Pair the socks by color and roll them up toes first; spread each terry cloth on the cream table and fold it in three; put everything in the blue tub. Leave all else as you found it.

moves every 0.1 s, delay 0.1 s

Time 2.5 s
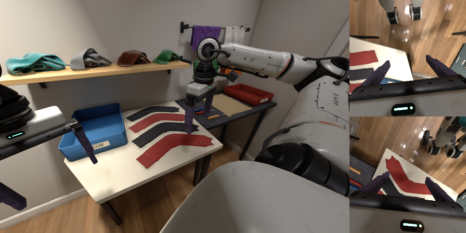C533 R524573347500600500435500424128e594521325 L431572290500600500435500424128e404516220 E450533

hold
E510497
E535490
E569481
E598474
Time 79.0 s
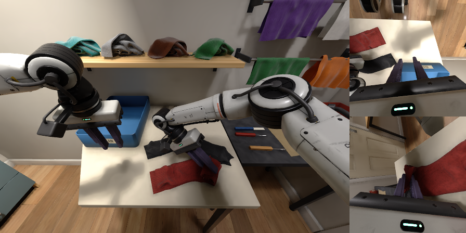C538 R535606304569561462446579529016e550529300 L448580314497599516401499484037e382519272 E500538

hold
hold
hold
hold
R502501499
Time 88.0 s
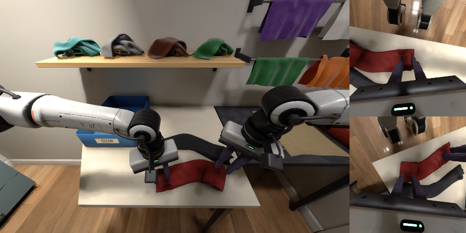C538 R540595302485598509414482547026e620518268 L488611300506600502405507470029e410529295 E500538

L499503499500500500497
hold
L499504500499500500497
hold
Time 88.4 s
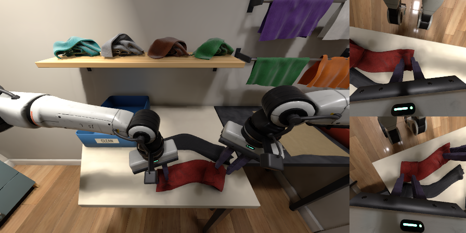C538 R540595301485598509414482547026e620518268 L488611300507600502405507470023e410529295 E500538

L499503500500500501497
hold
L499503499500500500497
hold
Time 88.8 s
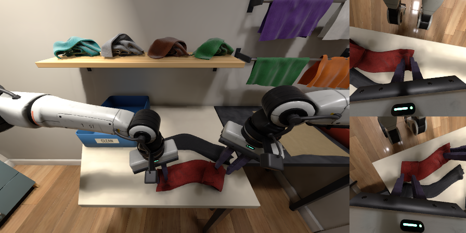C538 R540595301485598509414482547026e620518268 L488611300506600502405507470018e410529295 E500538

L499504500499500501497
hold
L499503499500500500497
hold
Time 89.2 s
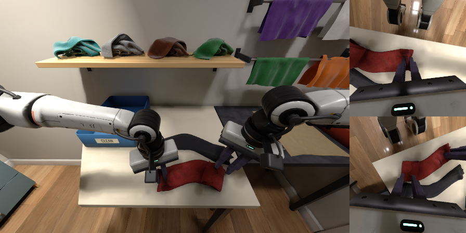C538 R540595302485598509414482547026e620518268 L488611300506600502405507470013e410529295 E500538

L499504500499499501497
hold
L499504500500500501497
hold
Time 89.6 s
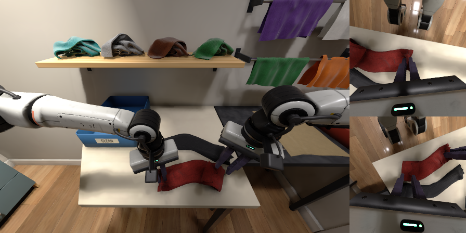C538 R540595302485598509414482547026e620518268 L488611300506600502405507469008e410529295 E500538

L498504499
hold
hold
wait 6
L501496500499500500497
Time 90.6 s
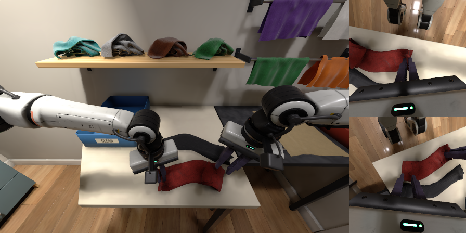C538 R540595301485598509414482547026e620518268 L488611300507600503405507469008e410529295 E500538

L504487501500499499500
L507475502501498497500
L509466502501498496500
L508462504502498495500
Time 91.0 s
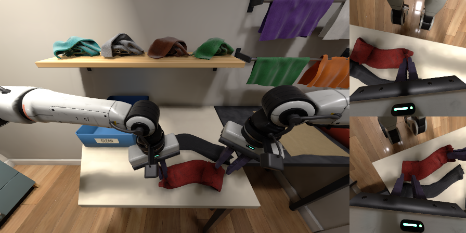C538 R540595301485598509414482547026e620518268 L490603300510599503406510468006e410527294 E500538

L507462505503496494500
L506462505503495492497
L505462505503494492500e488485490
L505462506504494492500e488484489
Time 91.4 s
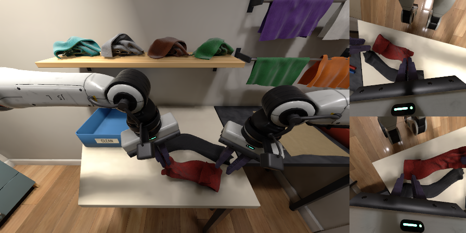C538 R540595301485598509414482547026e620518268 L493586303519598508410521462006e406521291 E500538

L505462506504493491500e488487489
L504462507504493491500e488489489
L504462508504493491500
L503462508505493491500
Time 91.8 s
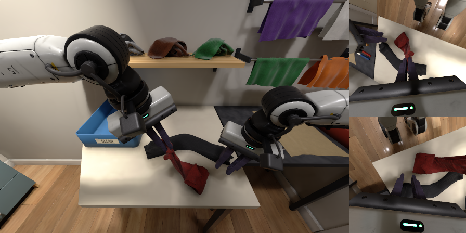C538 R540595301485598509414482547026e620518268 L495569305530594517418535455006e401515287 E500538

L503461509505493492500
L502461510506493492500
L502462511507492492500
L502462513507492492500e495487489
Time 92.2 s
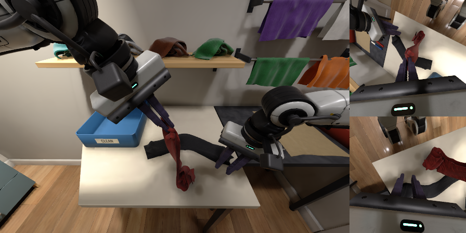C538 R540595301485598509414482547026e620518268 L496552309539587528428548450005e397510282 E500538

L502462514507492492500
L502462513507492492500
L501462513507492492500
L501462514507491492500
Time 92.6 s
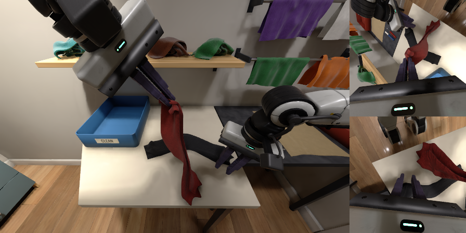C538 R540595301485598509414482547026e620518268 L497535315545579542441562448005e396505278 E500538

L501462514507491492500
L501461513507492492500
L501461512507492493500e502487492
L501462511506494494500e505485493
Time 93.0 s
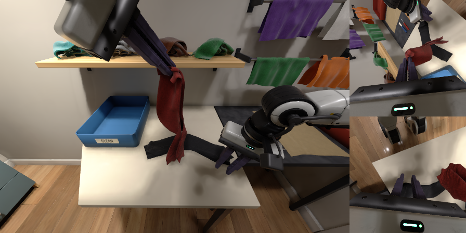C538 R540595301485598509414482547026e620518268 L497518321547568556456573448005e396501275 E500538

L501462510505495496500
L501462510504496497500
L502462509504496497500
L502462509504496497500
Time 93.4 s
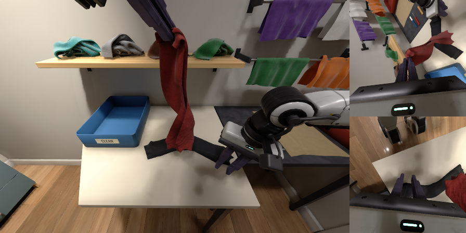C538 R540595301485598509414482547026e620518268 L498501326547562563464579450005e400494273 E500538

L502461509505496498500
L503462509504496498500
L503462508504496497500
L503461508505496497500
